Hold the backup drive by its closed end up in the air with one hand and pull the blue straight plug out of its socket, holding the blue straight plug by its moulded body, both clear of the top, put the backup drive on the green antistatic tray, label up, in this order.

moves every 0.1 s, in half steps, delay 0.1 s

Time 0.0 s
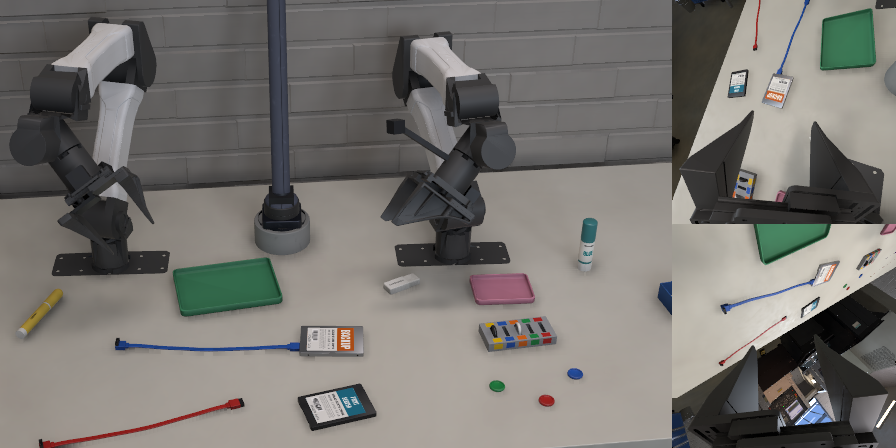C532 R423736613561568459579449533075 L522736627442569457480539590075

hold
R505500497500504498500 L500500500488514491500
R512500493501508496500 L500500500469538476500
R526500486502518490500 L500500500444566458500
R542498477502528484500 L500498498421592442500
R559496469504540476500 L503500497405608431500
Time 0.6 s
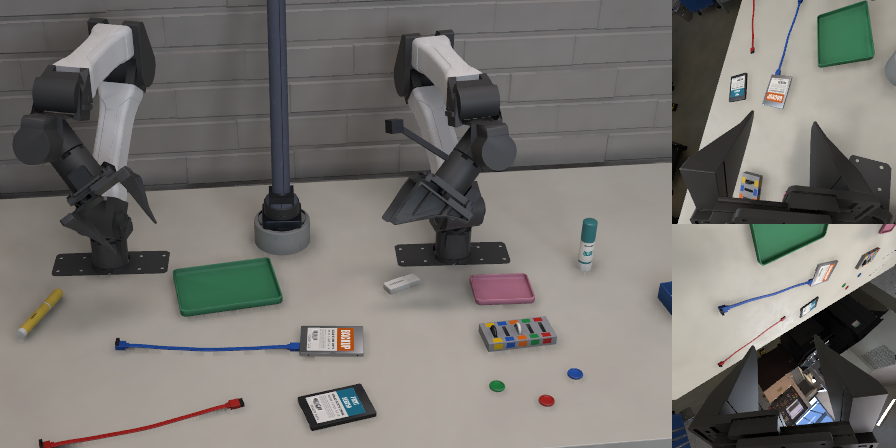C532 R425736614562567459578447532075 L521736628441569459497549587075

R571490459505548468500 L507504496395616424500
R578486448507556463500 L510508494389620421500
R581480443507562461500 L512508494388620418500
R578474440505562460500 L512508491388620418500
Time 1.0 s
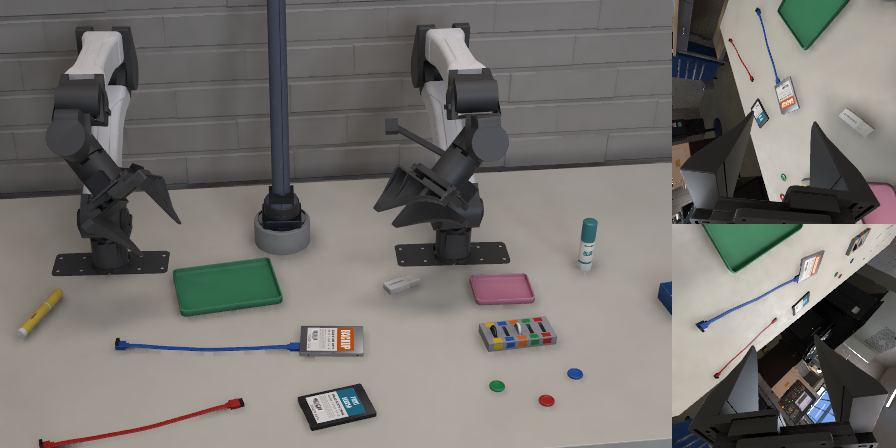C532 R436738613564561453575437520075 L520735629439568460553573544075

R571472441505562462500 L515508489390620419500
R556472443504556466500 L511516478401608432500
R539476449503548472500 L504524464422590449500
R523480456 L497532450442572466500
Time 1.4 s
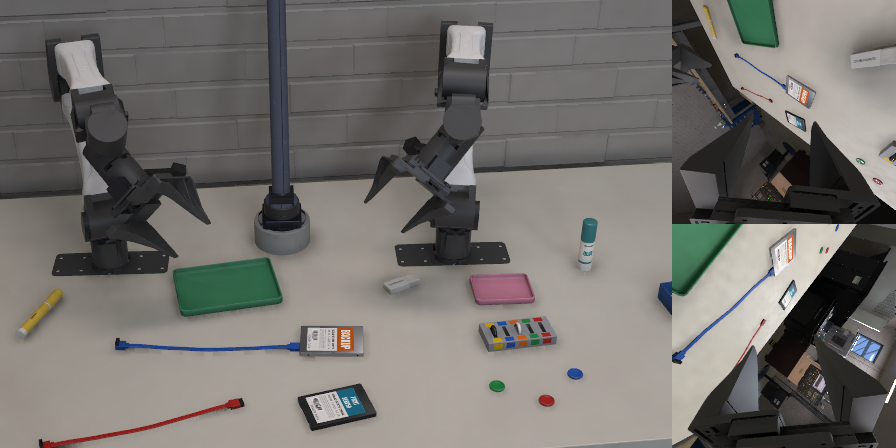C532 R447736609562554443567426502075 L520736629439569461579555473075

R510484467 L489538444456562477500
L485538443463556483500
L478536444466556488500
L476532443467558490500
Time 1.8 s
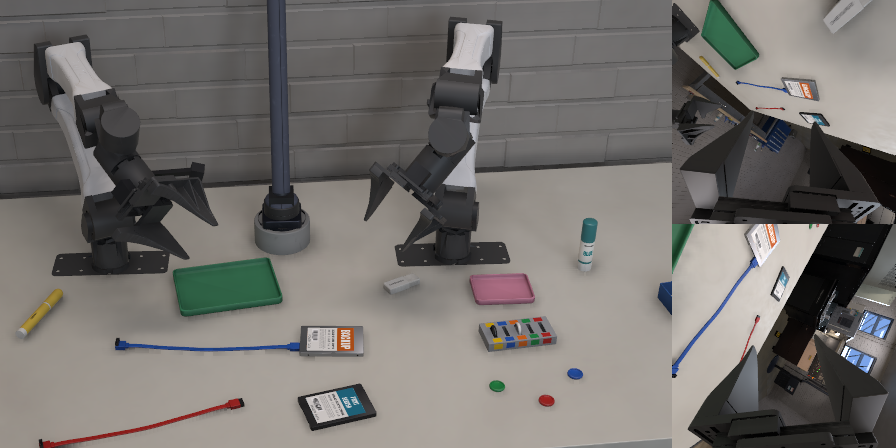C532 R449734605558551437562422495075 L518743624437570467572538443075

L474530445467558492500
L474528445467558492500
L474528447467558492500
L474528447469558493500
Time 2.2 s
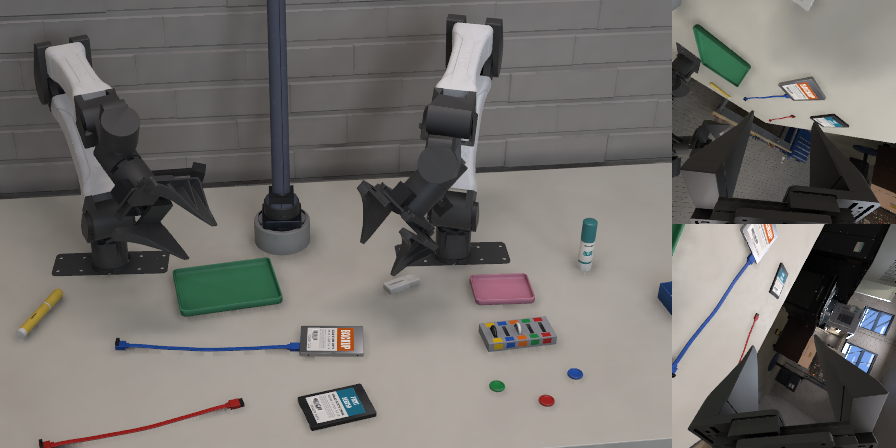C532 R449734605558551436562422494075 L515749617433571477557529423075

L475532447469558493500
L475532447469558493500
L475534449469558493500
L478536452471558493500
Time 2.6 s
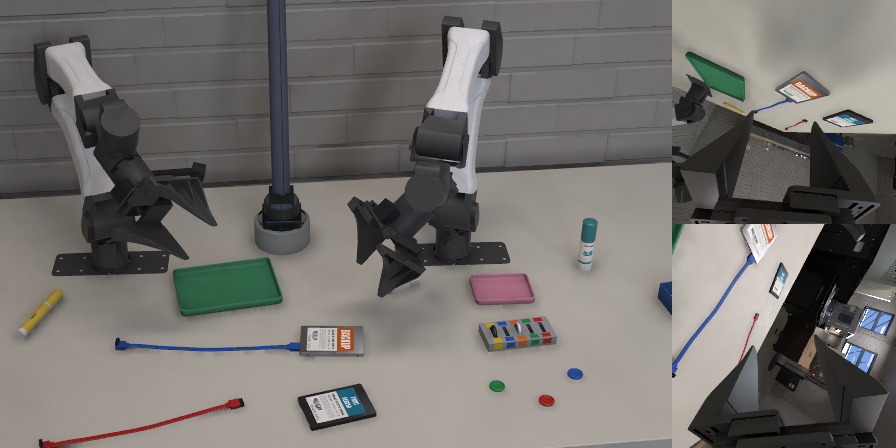C532 R449734605558551436562422494075 L512754611432573487537518409075

L481538457474556490500
L487538460476554488500
L490536465478548489500
L495530470482540490500
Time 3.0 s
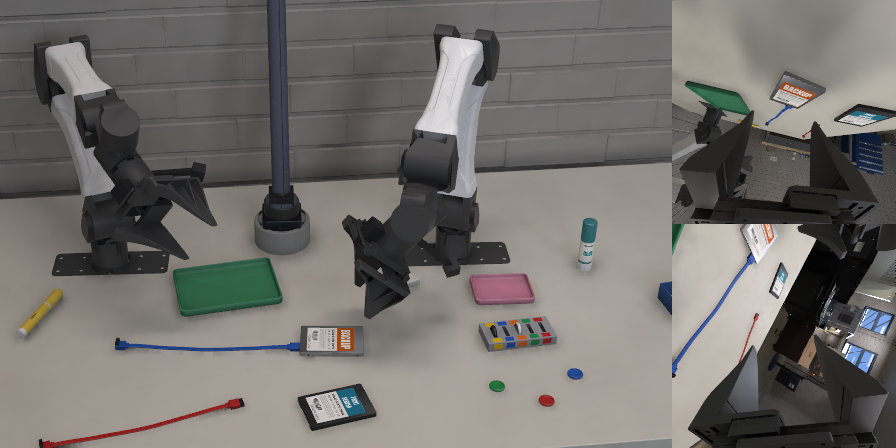C532 R449734605558551436562422494075 L509760605434575497514508401075

L501522480486530491500
hold
hold
hold
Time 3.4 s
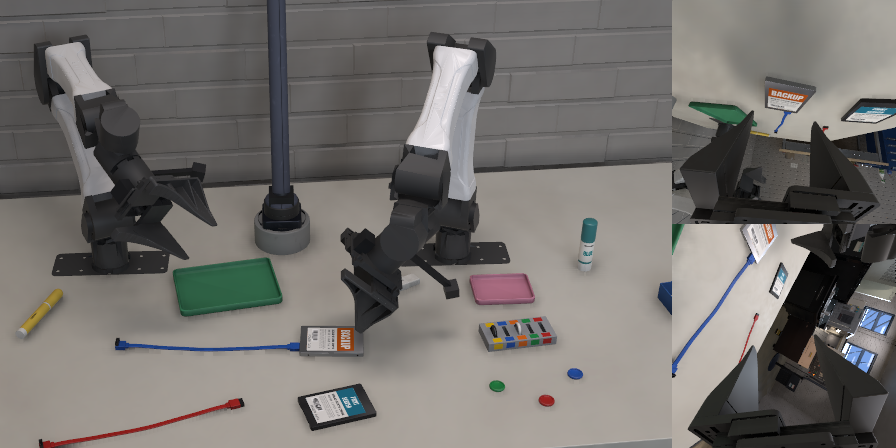C532 R449734605558551436562422494075 L509763602436577501500501400075

hold
L497514495499502498500
L492526490
L488538489
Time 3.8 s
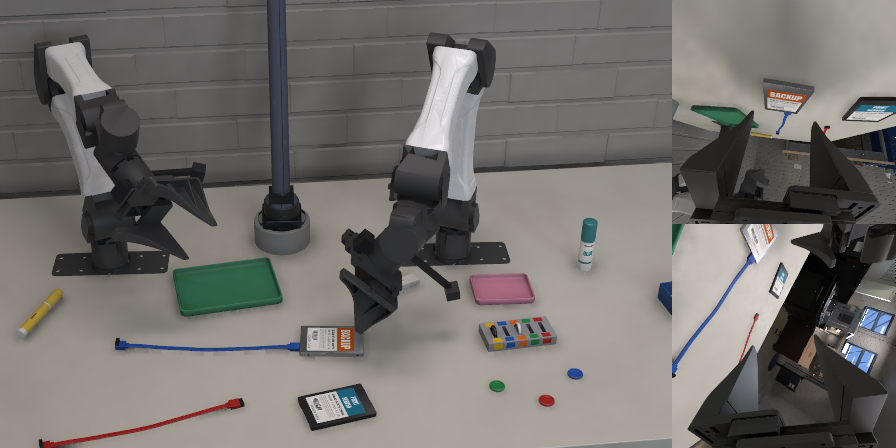C532 R449734605558551436562422494075 L509764602436577502499501400075

L489544487497502497500
L489542485
L490536483
L493524484494500499500
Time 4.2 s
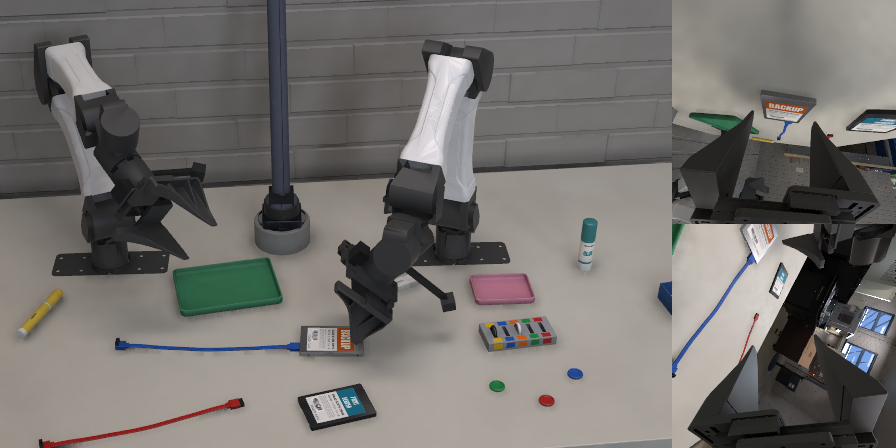C532 R449734605558551436562422494075 L507770602437578504497502400075

L495514486
hold
hold
hold
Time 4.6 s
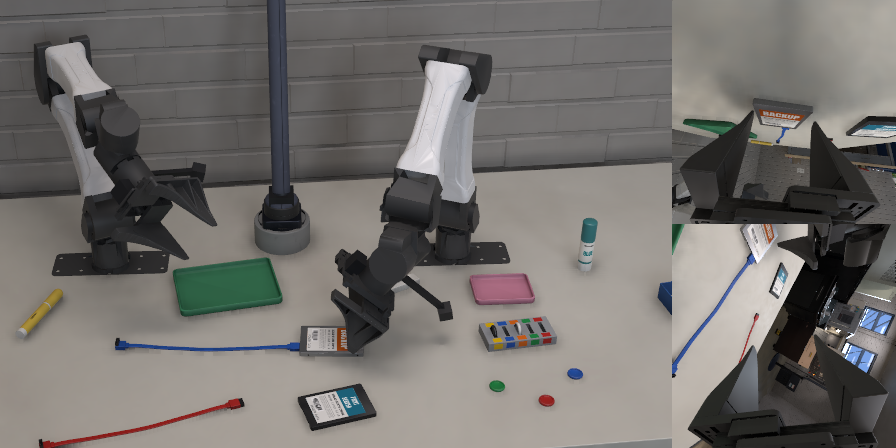C532 R449734605558551436562422494075 L506772600437578502496500400075

hold
L500502498500496498500
L500502498500492500500
L500508500502490500500
L500512502504488501500
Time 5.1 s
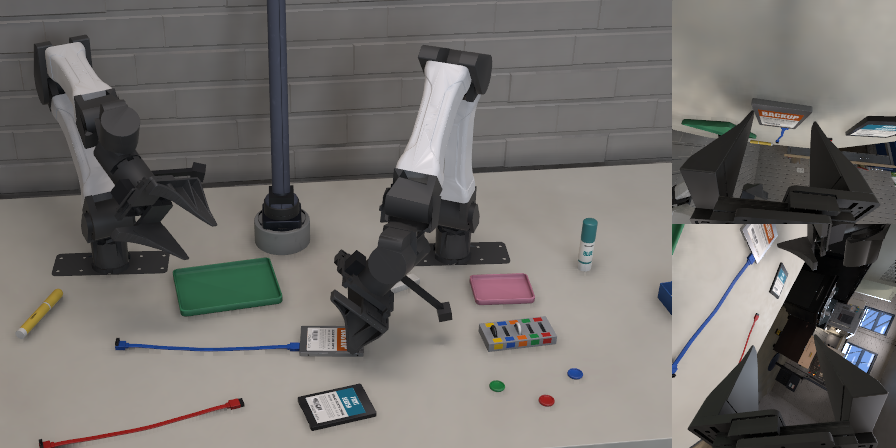C532 R449734605558551436562422494075 L506772601437578502498501400075

L500516500
L500518498
L503518497
hold
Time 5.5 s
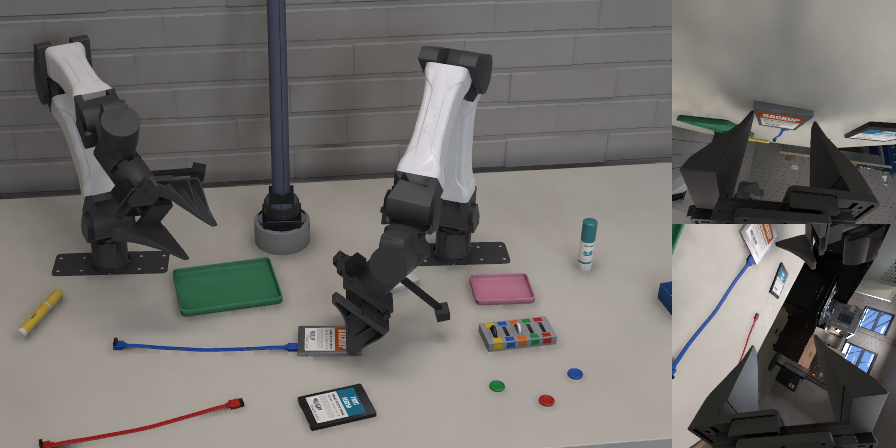C532 R449734605558551436562422494075 L505773601435576501502503400075

hold
L509516496
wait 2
L509508498498498491500
L506500501
L505496503498496489500
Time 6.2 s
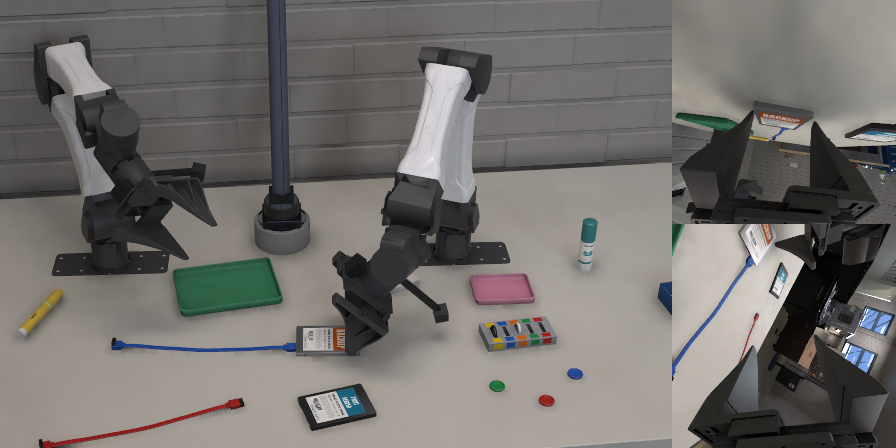C532 R449734605558551436562422494075 L505773601434575501502503400075

L503492505500494490500
hold
hold
hold
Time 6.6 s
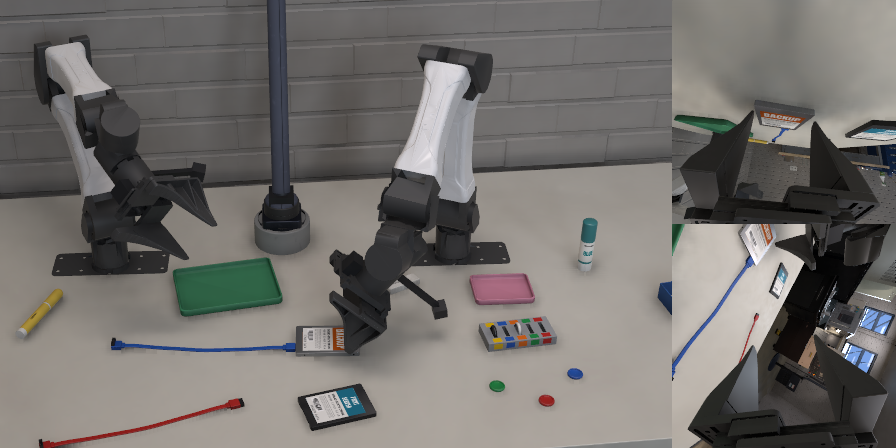C532 R449734605558551436562422494075 L504772601437577500503502400075

hold
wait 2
L500506498
L499514496498496500500
L499518496
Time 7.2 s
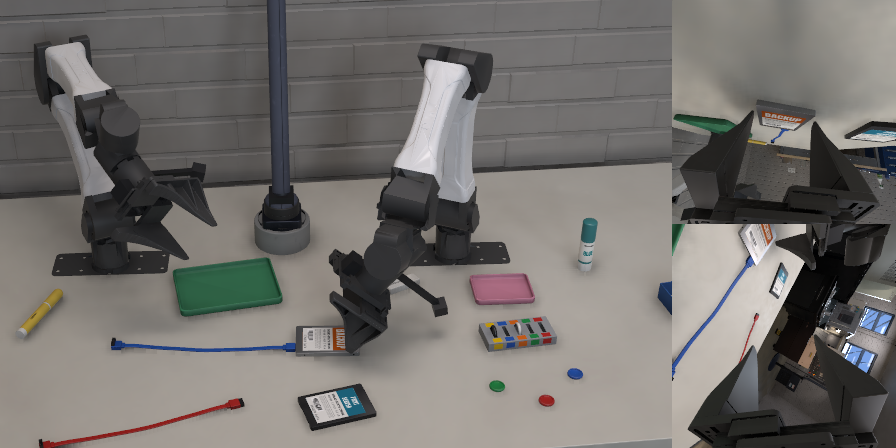C532 R449734605558551436562422494075 L505772602437578500504503400075

L499520496
hold
hold
hold
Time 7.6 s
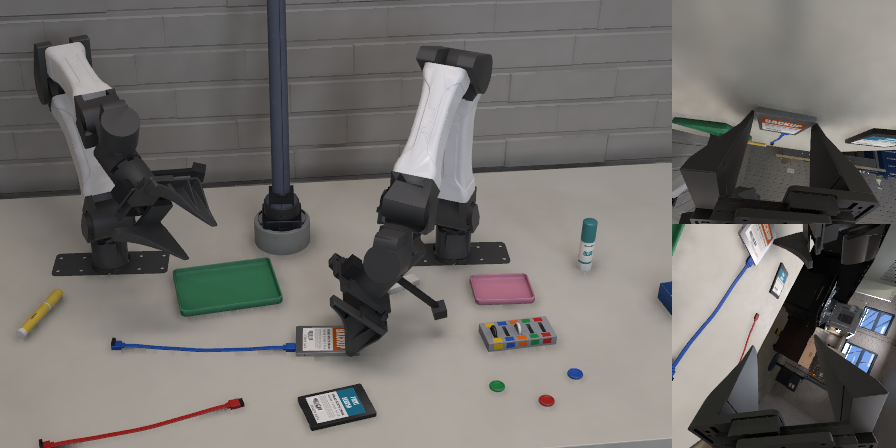C532 R449734605558551436562422494075 L505774602437578500505503400075

L500504492498498500460
L500502492498498500460
L499502496498498500460
L499502496498498500490
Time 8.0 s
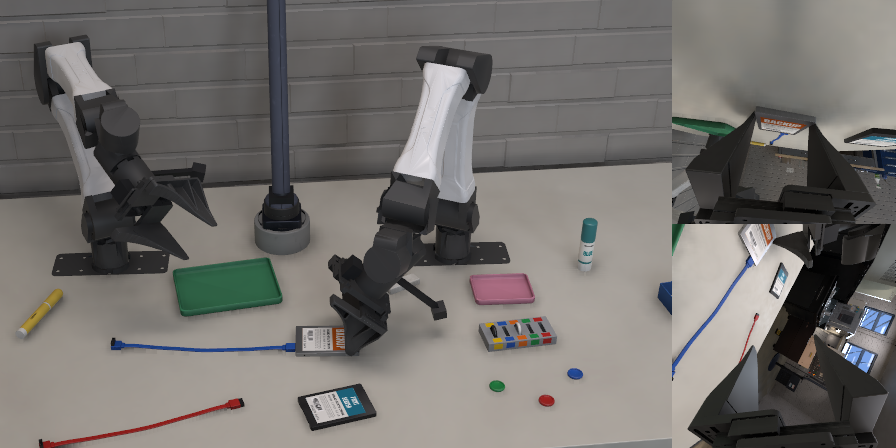C532 R449734605558551436562422494075 L505774602437578499506503400069

L499502496498498500490
L501502496498500500490
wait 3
R508498494499506496460 L497480503502500500500
R517496490502512492460 L493458511507498504500
R533496483504520484467 L485434519515490508500
R545492474505530479500 L479420530524482512500
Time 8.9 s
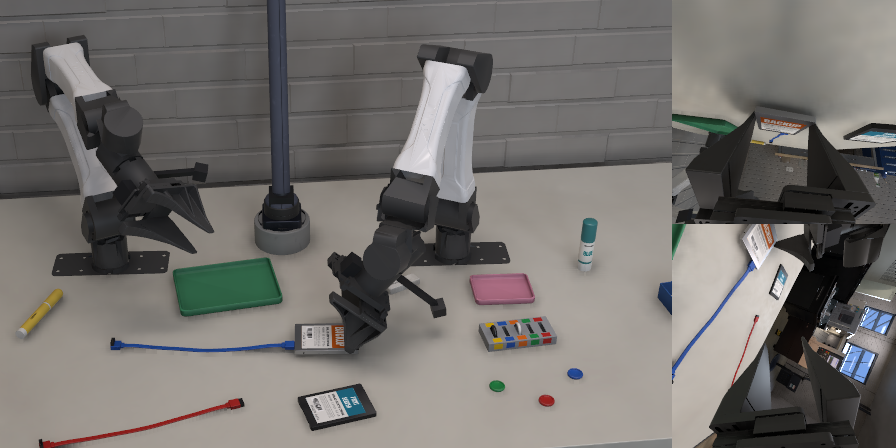C532 R452735605558550436560420492034 L503769601436577498507503400069

R558490464505540470500 L473420543535472516500
R566482456504548464500 L470420548543464518500
R570474449503554460500 L467422554549460520500
R569466444502558455500 L463424553551458520500
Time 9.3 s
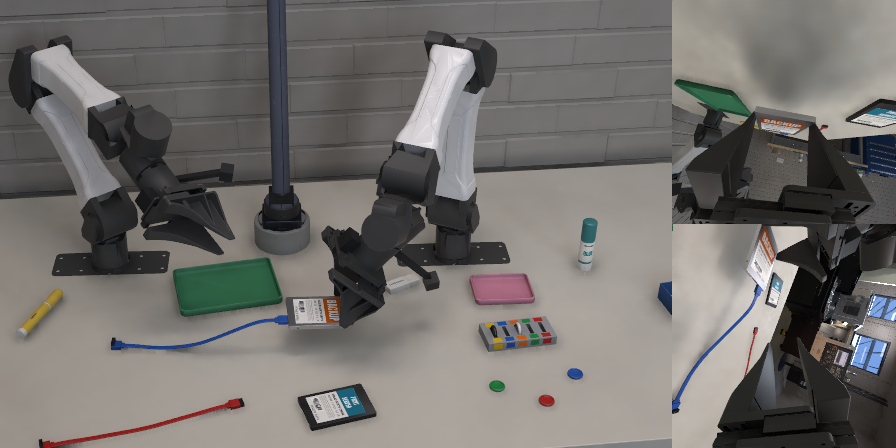C532 R461737604555549432551416481034 L500759605431572498518515403069

R562462445500556457500 L461428551548458522500
R551464448499552459500 L463434543544462521500
R537466455498544465500 L469446534535468516500
R525468463497534470500 L477458521525478514500
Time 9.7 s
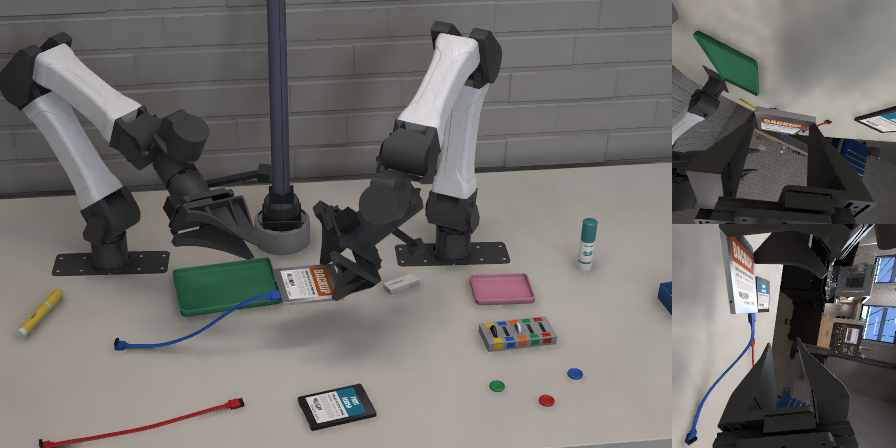C532 R470736599547544423534411470034 L496750610426567499532534412069

L483472512518486510500
hold
hold
L493490503503498505500
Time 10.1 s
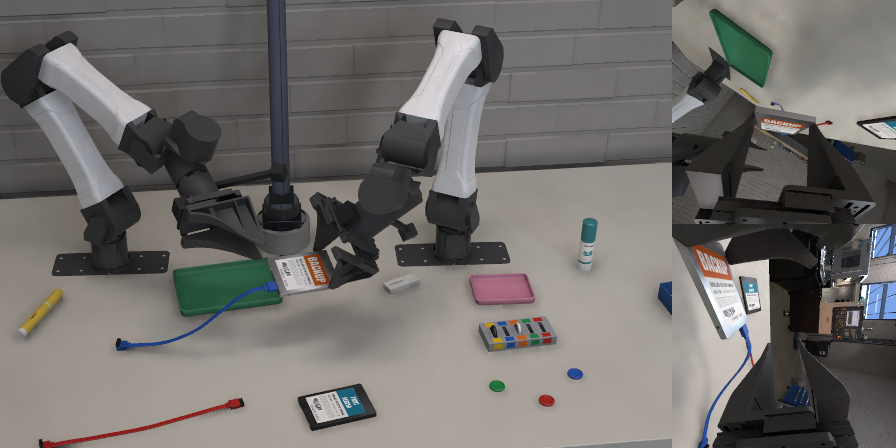C532 R472734597543540419525408469034 L495747612424565499536541416069

hold
R501488494499504496500
hold
hold
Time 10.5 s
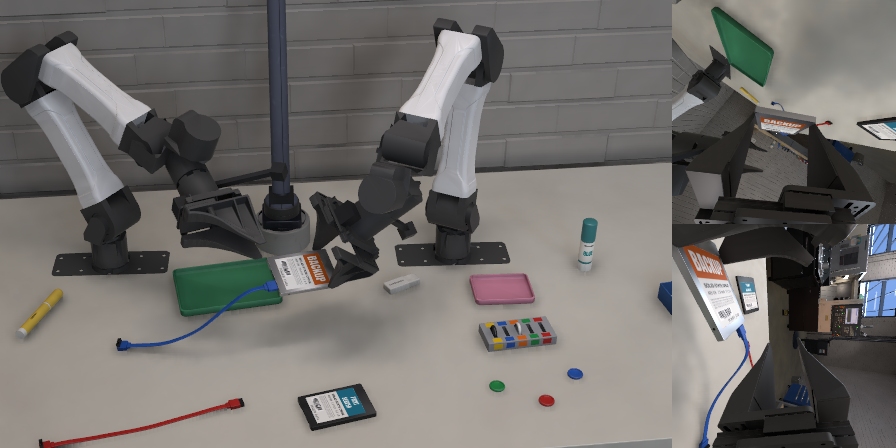C532 R472733596543539418524408469034 L495747612424565499537541417069

hold
hold
hold
hold
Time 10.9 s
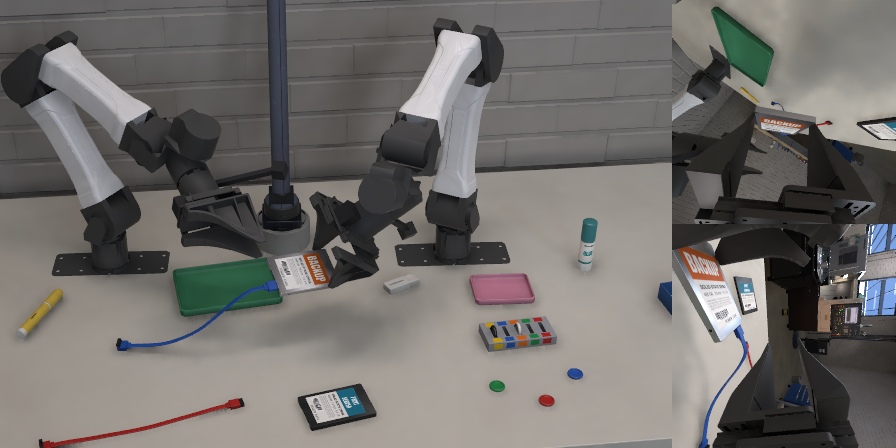C532 R472732596543539418523408469034 L495747612424565499537541417069

R497514503500502500500
R494534509501502502500
R490558516503500505500
R490568518503500505500
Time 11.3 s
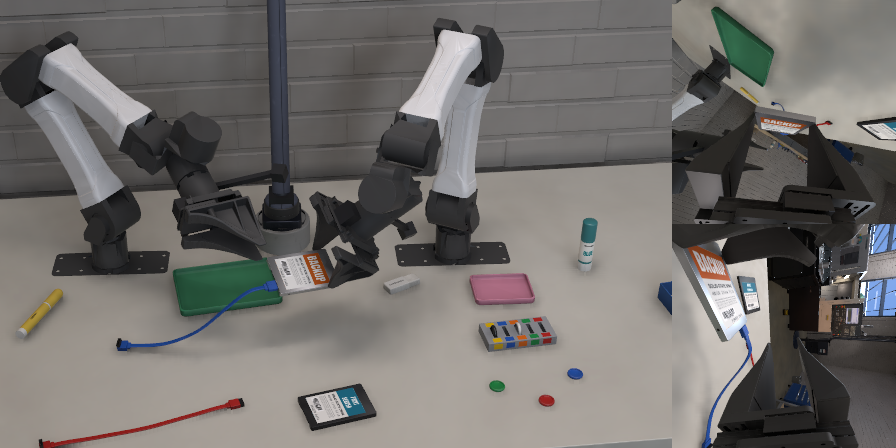C532 R471737598542541419526409468034 L495747612424565499537541417069

R495564511
R505556503500502500500
R519536490497500495500
R529518480496498493500
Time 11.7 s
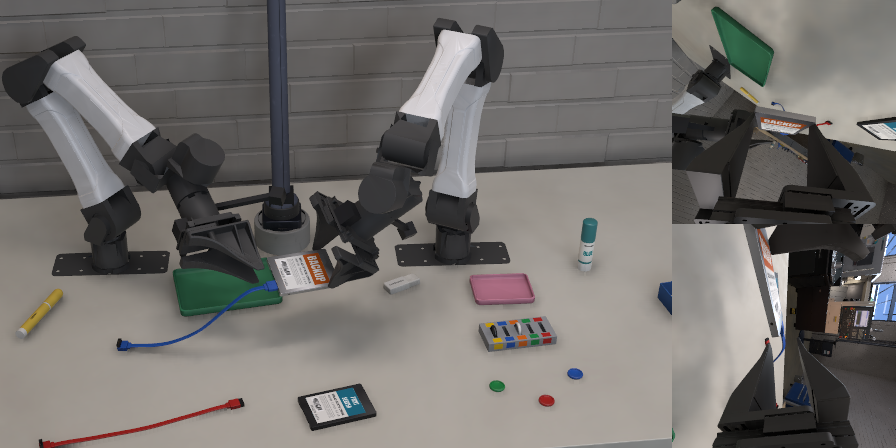C532 R471750600540546421531412465034 L495747612424565499537541417069

R533504475
R534496477494496490500
R526490484
R519486488
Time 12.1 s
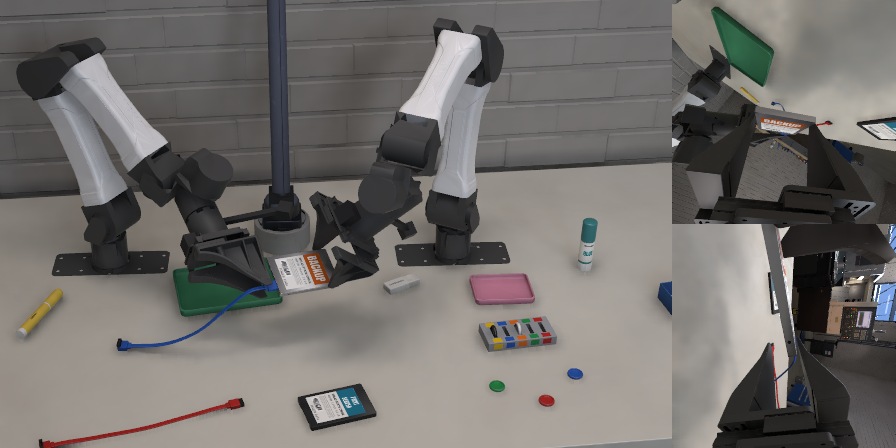C532 R473752597541545421530411465034 L495747612424565499537541417069

R514484493
hold
hold
hold
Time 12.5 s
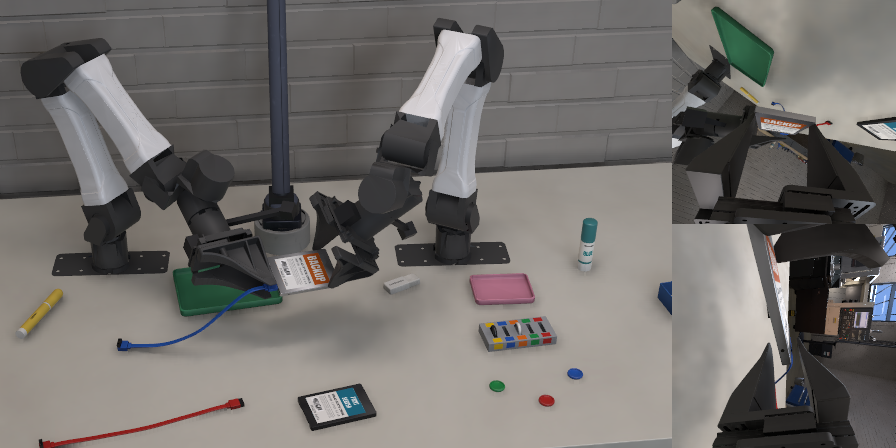C532 R474751596542543420528410466034 L495747612424565499537541417069

R502490499500498500467
R500488498
R500490498501498502500
R498498501
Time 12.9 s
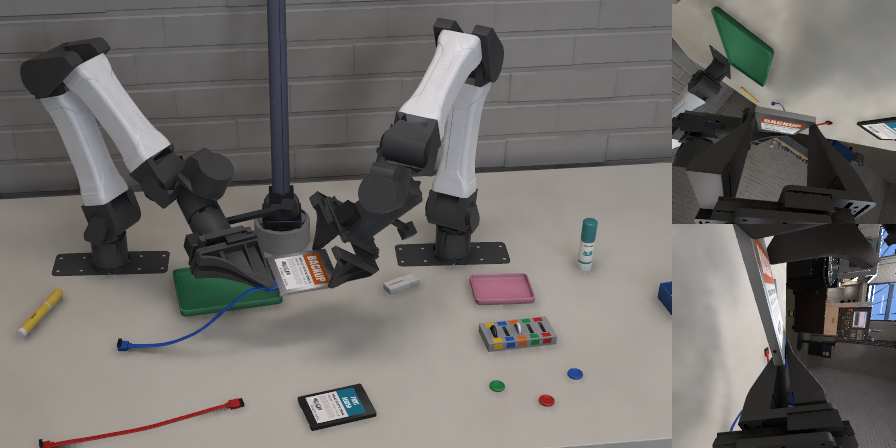C532 R475750596543543420528410467006 L494747612424565498537541417069

R500500502
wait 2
R488504491497506503500 L507506504505496495500
R475506482496514507500 L519516507509492490500
R465508475493520511500 L524522510511490486500
R456508469491524512500 L529528517514490483500
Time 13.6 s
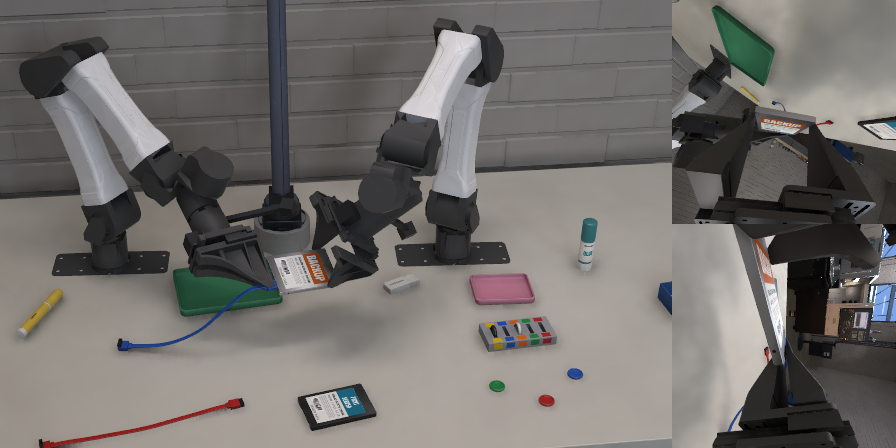C532 R474750595542543420529410466006 L495747612424565498537541417069

R449508465491530514500 L534532522517490479500
R442506460490534516500 L539534526520488476500
R438506457490536518500 L542534530522488474500
R433506453488538518500 L546536533523486473500
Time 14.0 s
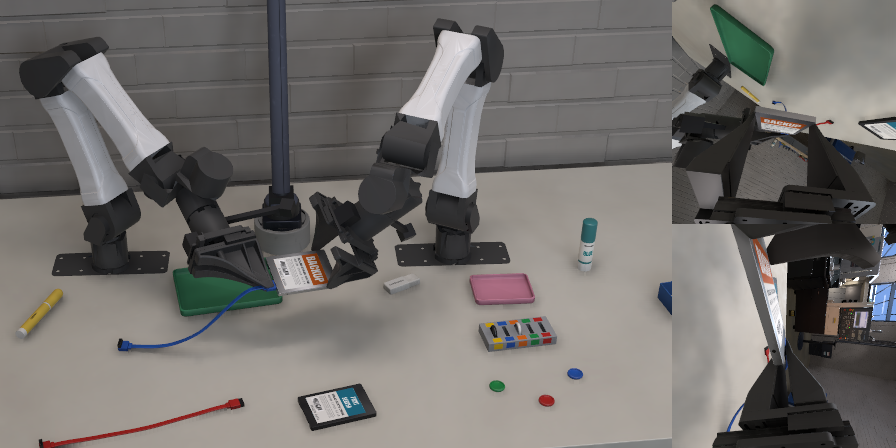C532 R474750595541543419528410467006 L495748611424565498537541417069

R429508453487540520500 L549538536526486469500
R425508452487542520500 L551540539528486468500
R432506455487540520500
L529522525517492481500
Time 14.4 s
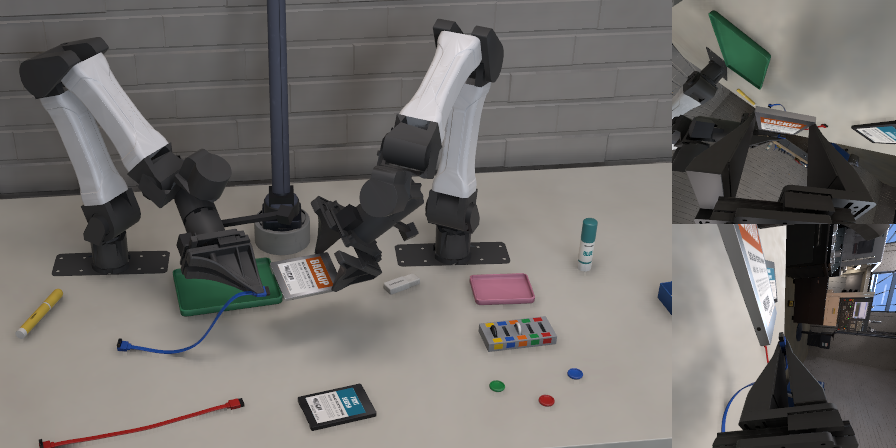C532 R466750590526541413529410466006 L499752614431572500545544422069

L516510512
L509506506
hold
hold
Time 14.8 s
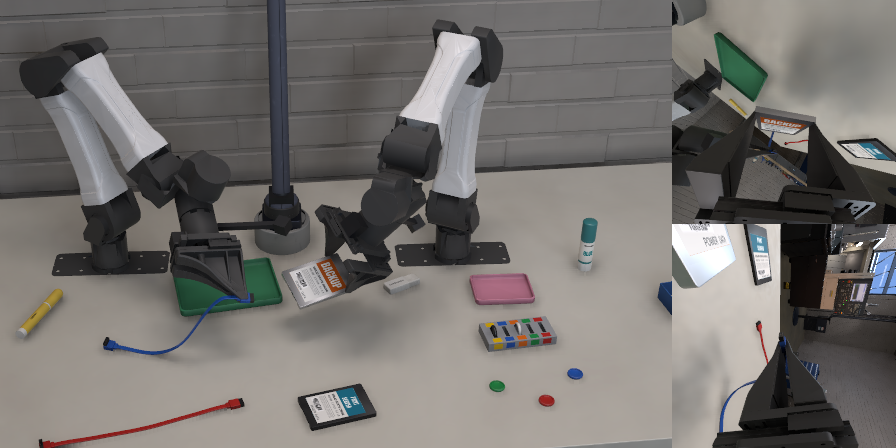C532 R464750589522540411529410466006 L501753616433574501548544424069

hold
hold
hold
hold
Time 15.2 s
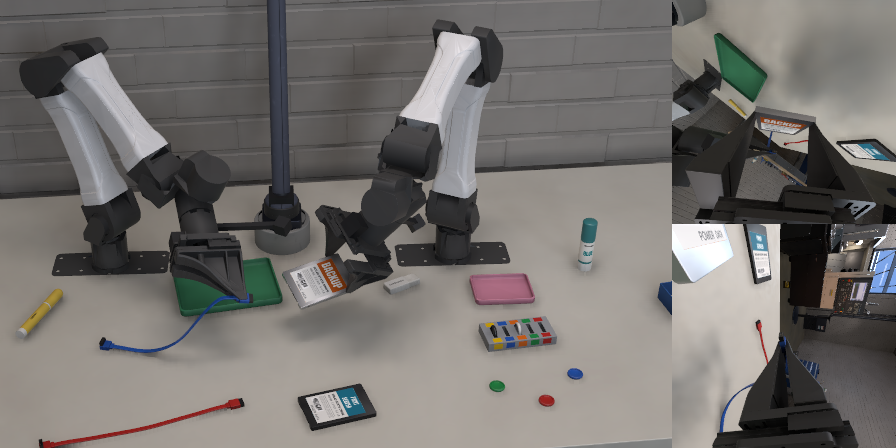C532 R464750588521540411529410466006 L501753616433575501548544424069

hold
hold
hold
hold
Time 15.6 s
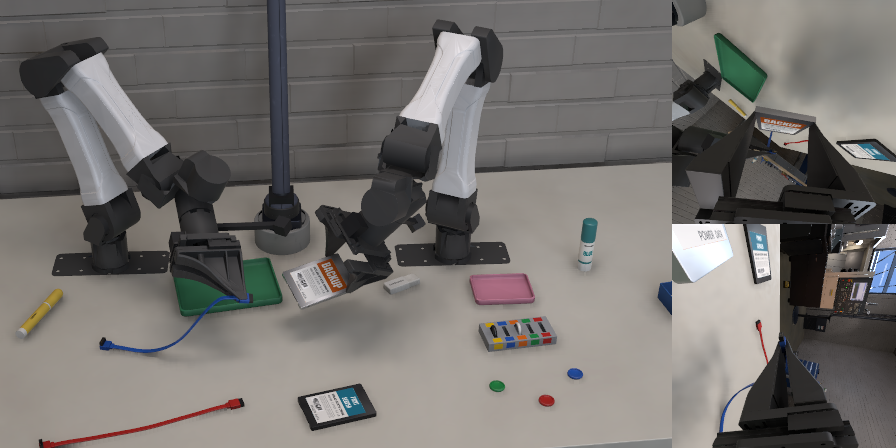C532 R464750588521540411529410466006 L501753616433575501548544424069

hold
hold
R509514506508496502500 L507500497497502497500
R522528513516492502500 L511498490490508498500
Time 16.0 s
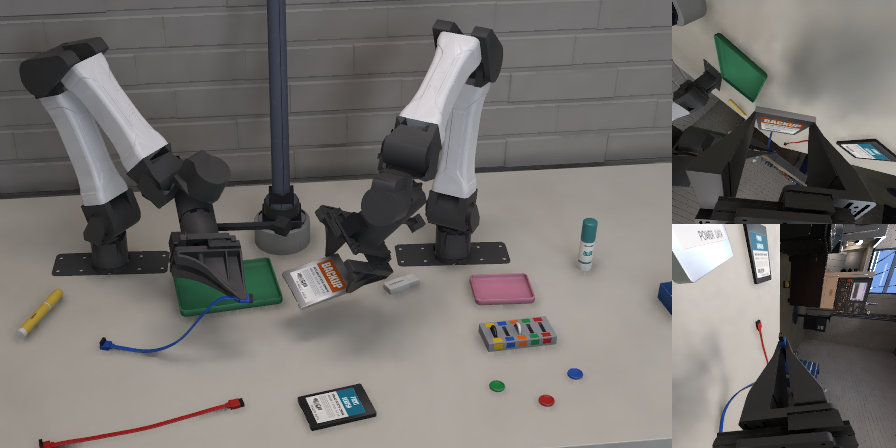C532 R464750588521540411529410466006 L501753616433575501548544424069

R534548520526488502500 L519498482481516495500
R543566527536484504500 L527496473470524495500
R546582531545482509500 L534498467463530491500
R548590532551480510500 L539500464457534490500
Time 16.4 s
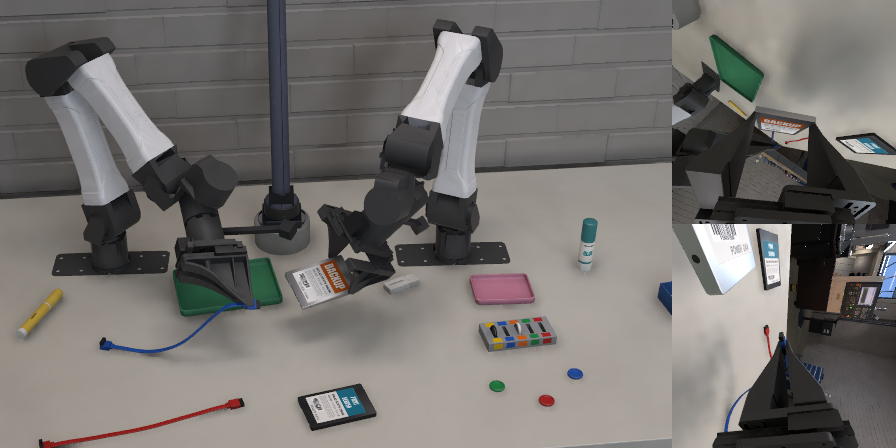C532 R469756590524549416533415459006 L503752613434575499544538419069

R545590535551480510500 L544502461453538489500
R543584537547482509500 L546504461453540489500
R536568531536484504500 L544504463456538488500
R530550521525488500500 L536502467462536489500
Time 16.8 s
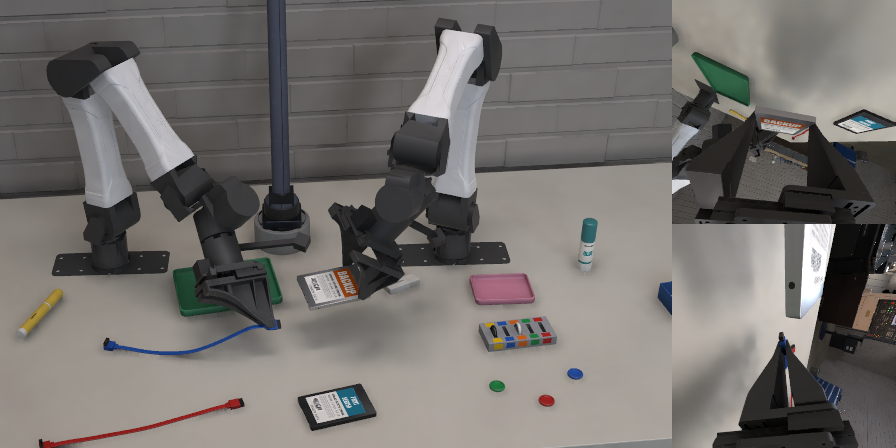C532 R475768593527567431542427446006 L509752608436577494533519407069

R520538513 L528502476469528491500
R515530508509496496500 L519502482477522493500
R512516503
hold
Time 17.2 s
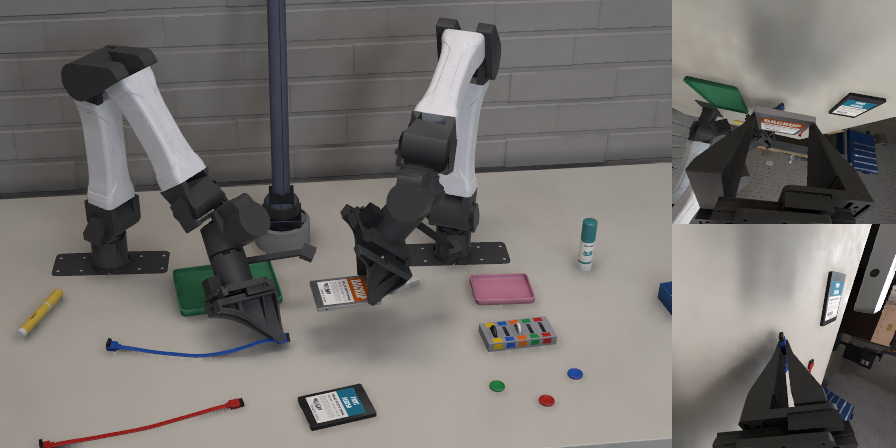C532 R477775595529573438545433441006 L512752604438578491521505402069

hold
hold
hold
hold
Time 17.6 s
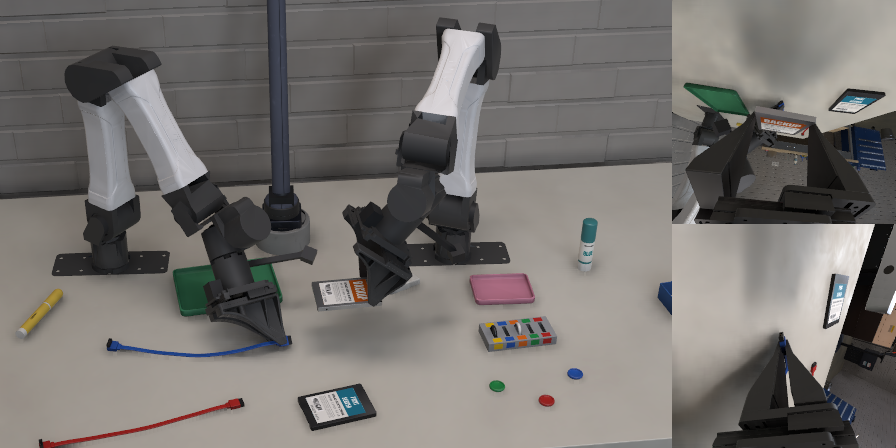C532 R478775595530573438545432441006 L512753604438578490519503402069

hold
hold
hold
hold
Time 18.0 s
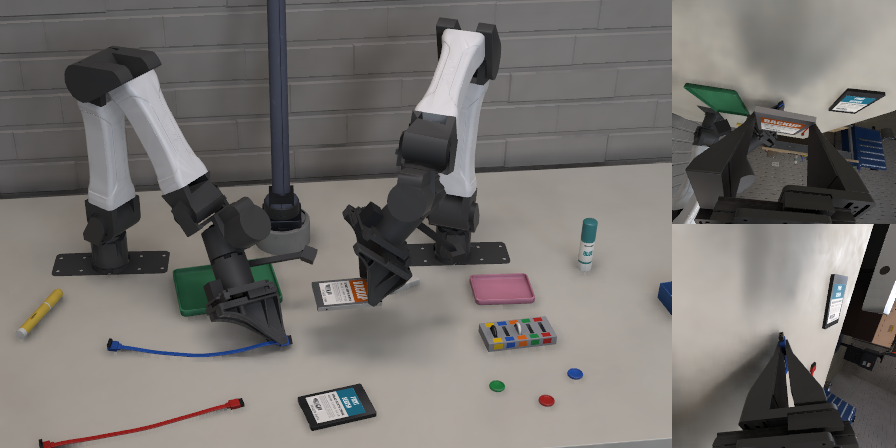C532 R478775595530573438545432441006 L512753604438578490519503402069

hold
hold
hold
R504500499501500496511
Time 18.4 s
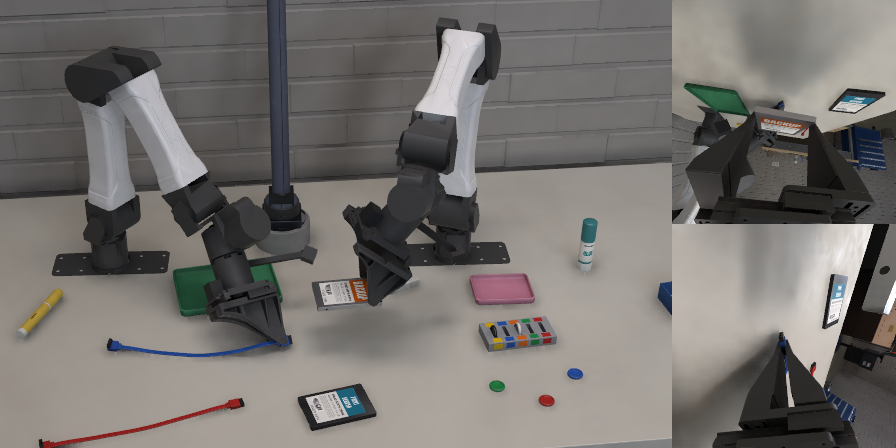C532 R478775595530573438545432441006 L512753604438578490519503402069

hold
hold
R498492508500502500500
R489480520499502504500
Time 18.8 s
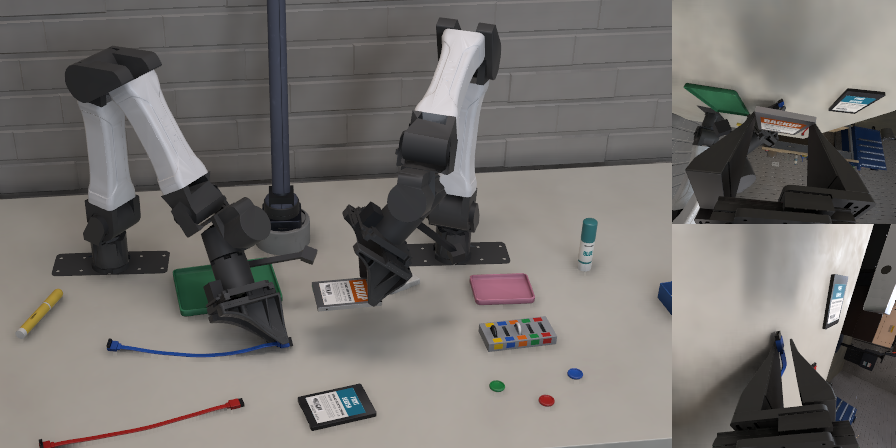C532 R478775595530573439544432441017 L512753604438578490519503402069

R474466533496500507500 L488500506498500500500
R455458541497498512500 L470500514496500501500
R425456538495492519500 L440502529
R395456527496484526500 L412504543
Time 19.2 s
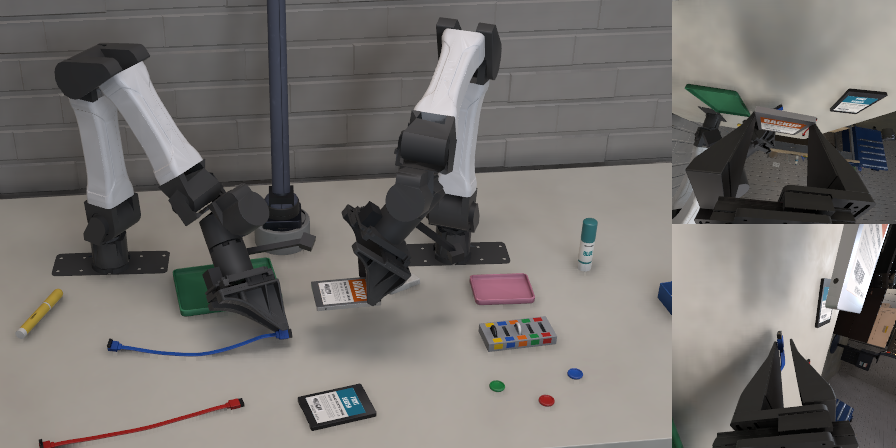C532 R477768599532570437544430444017 L510753606438578491517502401069

R366456518494474536500 L390506556
R349458514492468541500 L376506563
R346460519491460545500 L369504566
R347462524491456547500 L366502565
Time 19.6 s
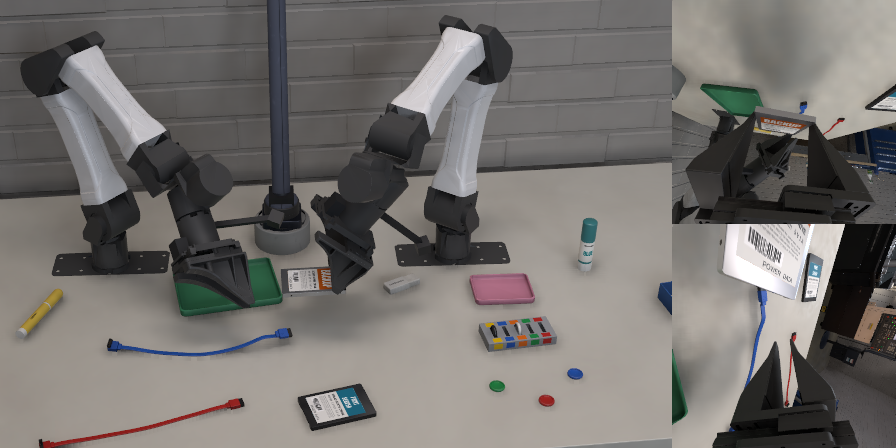C532 R460756597529567432552429452017 L495754618438579495511502401069

R350462526491452549500 L367508561497482505500
R356458528491450547500 L369516558
R368458529491448545500 L379522550
R380460531492448541500 L389530544
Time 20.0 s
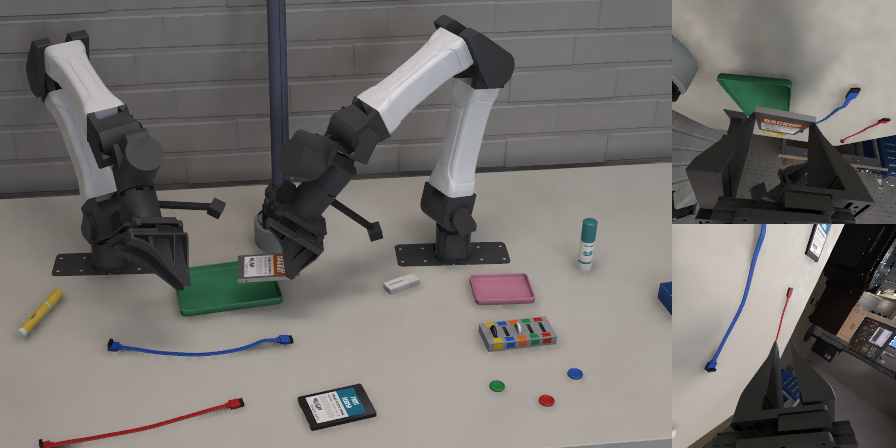C532 R433745595523566428571438466017 L474758632440580495511503401069

R406470531496450536500 L408530532
R433482532498456526500 L426526520
R465494529502462517500 L447514508
hold
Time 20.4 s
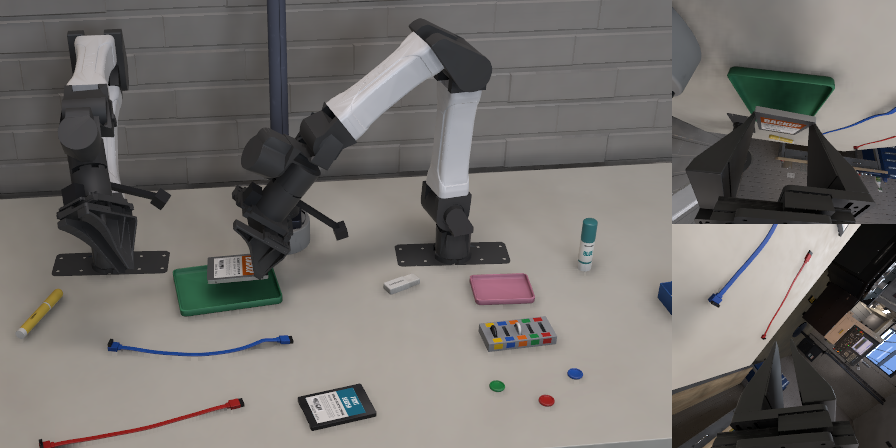C532 R419740597523567429583449478017 L464764639440579492515502401069

R502502519
L483492492
hold
hold
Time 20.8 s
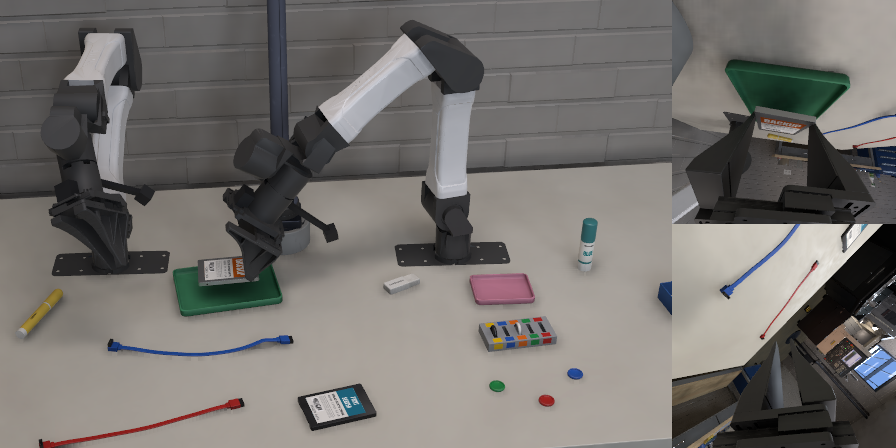C532 R419740599527568432585450484017 L462764638439578491517501401069

L489510495503496507500
L486526497506496510500
L486536497506496510500
L484534498
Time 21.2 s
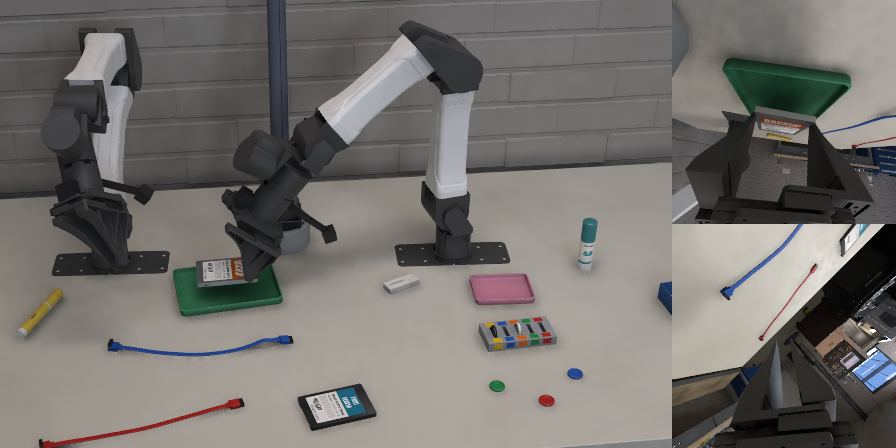C532 R419740599527568432585450485017 L462766638438578490518502402069

L480524499504498511500
L478518499
L482512498
L484504498
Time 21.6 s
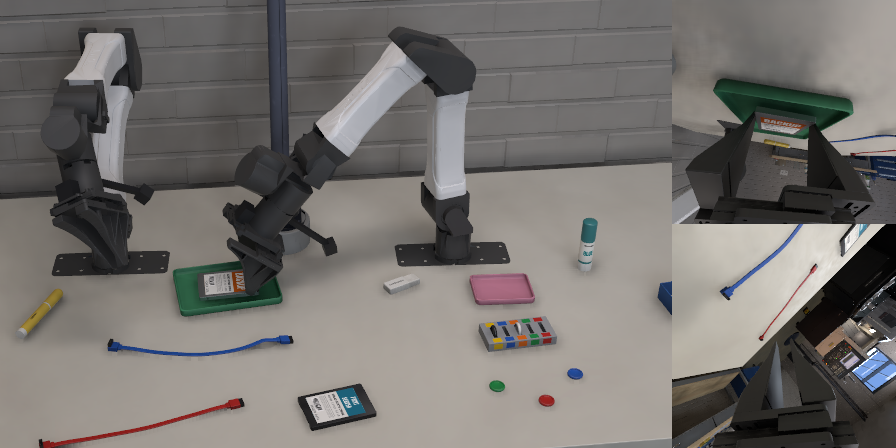C532 R419740599527568432585450485017 L462772638438578491519504402069

hold
hold
L494498501501500504510
hold
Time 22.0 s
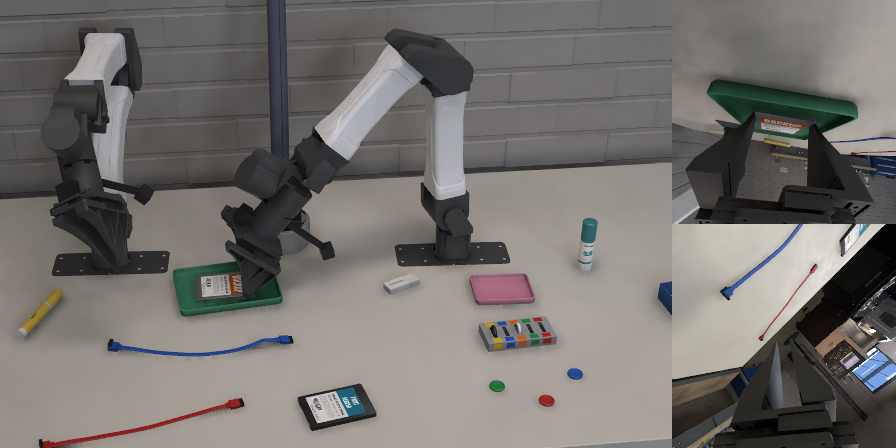C532 R419740599527568432585450485017 L461772638436576491519504402071

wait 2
L496496501
L497484503502500500500
L501470504
L507454504
